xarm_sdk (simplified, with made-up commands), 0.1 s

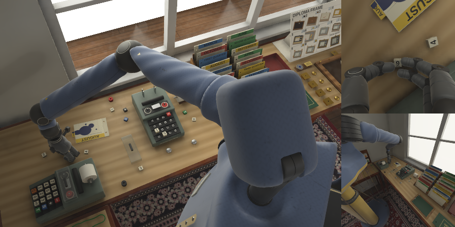R 827 -137 12, 0 0 -100, -100 1 0, 8, tips 0 -19 159, 15 15 160, -15 9 159. Base. Camera 140 209 1357, 21 -50 -84, -90 -44 3
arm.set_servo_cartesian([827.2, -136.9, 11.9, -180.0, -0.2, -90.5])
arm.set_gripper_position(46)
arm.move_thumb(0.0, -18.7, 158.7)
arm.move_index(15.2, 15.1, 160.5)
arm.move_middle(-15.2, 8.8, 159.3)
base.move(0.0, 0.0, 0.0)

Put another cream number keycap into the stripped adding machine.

arm.set_servo_cartesian([827.2, -136.9, 11.4, -180.0, -0.2, -90.5])
arm.set_gripper_position(0)
arm.move_thumb(0.0, -14.7, 156.6)
arm.move_index(15.2, 10.6, 158.8)
arm.move_middle(-15.2, 8.1, 159.1)
base.move(0.1, 0.0, 0.0)
